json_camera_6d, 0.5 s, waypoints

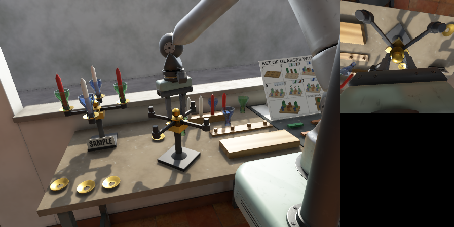R 21 -2 752, 8 91 40, -92 22 -32, 38. Base. Camera 488, -7 -91 -40
{"arm": {"position": [0.021, -0.002, 0.752], "rotation": [0.376, 0.346, -0.860, -0.923, 0.218, -0.316], "gripper": 0.038}, "base": [0.000, 0.000, 0.000]}

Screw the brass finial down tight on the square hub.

{"arm": {"position": [0.021, -0.002, 0.751], "rotation": [-0.246, 0.401, -0.883, -0.966, -0.031, 0.255], "gripper": 0.022}, "base": [0.000, 0.000, 0.000]}
